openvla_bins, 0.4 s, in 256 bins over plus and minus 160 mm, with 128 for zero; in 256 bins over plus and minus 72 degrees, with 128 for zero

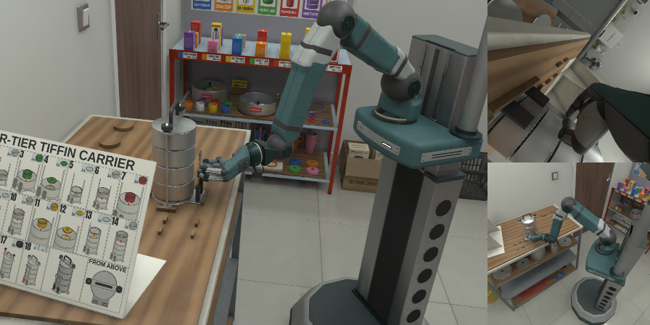R -121 17 1317, -99 -3 13, -13 46 -88, 0, tips 17 35 106, 19 54 108, 6 44 64. Base. Camera 1620, 6 -89 -45

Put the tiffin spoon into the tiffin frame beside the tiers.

128 140 134 129 127 130 0 128 128 128 128 128 128 128 128 128 128 128 128
